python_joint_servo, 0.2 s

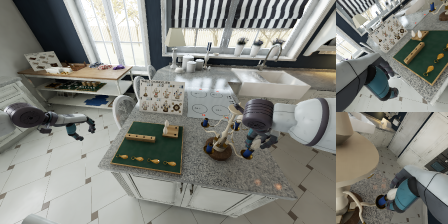R joints 110 59 -112 128 61 -106 139, 538 -327 226, 0 -3 -100, 33 -95 3, 43, tips 21 26 154, 30 90 155, 5 90 154. L joints 104 109 -106 122 84 -44 -2, 427 559 199, 0 0 -100, -97 26 0, 40, tips 22 -28 153, 30 -89 155, 6 -88 155. Torso joints 556. Base. Head 13 40. Camera 129 19 696, 75 17 -64, 22 -98 0
right.servo_j([1.912, 1.027, -1.949, 2.229, 1.068, -1.855, 2.420])
right.gripper.move(0.043)
right.move_thumb(0.021, 0.026, 0.154)
right.move_index(0.030, 0.090, 0.155)
right.move_middle(0.005, 0.090, 0.154)
left.servo_j([1.809, 1.907, -1.847, 2.127, 1.460, -0.759, -0.043])
left.gripper.move(0.040)
left.move_thumb(0.022, -0.028, 0.153)
left.move_index(0.030, -0.089, 0.155)
left.move_middle(0.006, -0.088, 0.155)
torso.move(0.556)
base.move(0.000, 0.000, 0.000)
head.move(0.219, 0.690)

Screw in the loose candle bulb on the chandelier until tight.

right.servo_j([1.927, 1.111, -1.939, 2.252, 1.043, -1.716, 2.189])
right.move_thumb(0.022, 0.027, 0.154)
right.move_middle(0.006, 0.090, 0.154)
left.servo_j([1.809, 1.910, -1.845, 2.132, 1.456, -0.761, -0.039])
head.move(0.217, 0.690)
